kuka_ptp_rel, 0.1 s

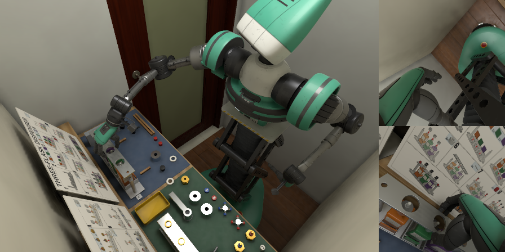R joints 50 54 -45 95 45 -71 34, 572 -311 1033, 0 -6 -100, 100 -6 0, 44, tips 15 18 124, 24 77 125, 7 77 125, -10 42 56, -22 42 51. L joints -57 17 9 136 -149 103 -89, 26 209 834, -37 -74 -56, 25 -66 71, 96, tips 15 12 123, 21 -106 124, 4 -106 125, -13 -107 122, -28 -104 102. Torso joints 367. Base. Camera 725 335 1846, -45 -48 -76, -72 69 0

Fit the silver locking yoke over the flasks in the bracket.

R: PTP_REL {A1 -0.10, A2 0.05, A3 -0.02, A4 0.05, A5 -0.04, A6 0.10, A7 0.06}
R: GRIP(29.7)
L: PTP_REL {A1 -0.05, A2 -0.01, A3 0.00, A4 0.02, A5 -0.02, A6 -0.04, A7 -0.01}
